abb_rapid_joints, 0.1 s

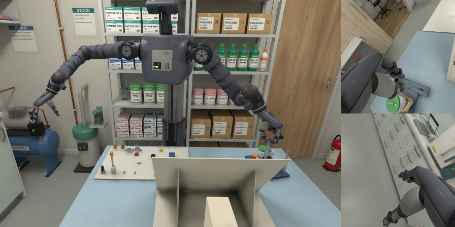R joints -3 87 -18 101 -131 43 -123, 475 -541 185, 0 0 -100, 91 -42 0, 96, tips 15 -12 123, 21 106 124, 4 106 125, -13 107 122, -28 104 102. L joints -11 41 26 113 8 -100 64, 365 582 195, 0 3 -100, -20 -98 -3, 9, tips 14 -35 124, 24 -56 126, 6 -61 125, -10 -43 56, -22 -42 51. Torso joints 920. Base. Camera 1217 436 615, -88 -30 -37, -33 94 1
T_ROB_R: MoveAbsJ [-3.5,86.5,-18.5,100.8,-130.7,43.2,-123.2], vmax, fine, tool0;
T_ROB_R: g_MoveTo 96.0;
T_ROB_R: Set_thumb [15.0,-12.0,123.1];
T_ROB_R: Set_index [21.1,105.7,124.2];
T_ROB_R: Set_middle [4.0,106.2,125.3];
T_ROB_R: Set_ring [-12.5,106.7,121.6];
T_ROB_R: Set_little [-28.2,104.4,102.2];
T_ROB_L: MoveAbsJ [-11.1,40.7,26.4,113.4,8.2,-99.7,63.9], vmax, fine, tool0;
T_ROB_L: g_MoveTo 8.8;
T_ROB_L: Set_thumb [14.4,-34.7,124.1];
T_ROB_L: Set_index [23.7,-56.1,125.5];
T_ROB_L: Set_middle [5.9,-60.9,124.9];
T_ROB_L: Set_ring [-10.4,-42.9,55.8];
T_ROB_L: Set_little [-22.0,-42.0,51.1];
Set_torso [919.9];
Set_base [0.0,0.0,0.0];

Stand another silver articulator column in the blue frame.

T_ROB_R: MoveAbsJ [-3.5,86.6,-18.5,100.8,-130.7,43.1,-123.2], vmax, fine, tool0;
T_ROB_R: Set_thumb [14.9,-11.9,123.1];
T_ROB_L: MoveAbsJ [-11.1,40.7,26.5,113.5,8.2,-99.8,63.9], vmax, fine, tool0;
T_ROB_L: g_MoveTo 0.0;
T_ROB_L: Set_thumb [14.8,-46.9,120.1];
T_ROB_L: Set_index [22.6,-51.5,124.0];
T_ROB_L: Set_middle [5.7,-52.4,121.4];
T_ROB_L: Set_ring [-10.2,-42.6,55.9];
T_ROB_L: Set_little [-21.2,-41.1,51.8];
Set_base [0.0,0.1,0.0];
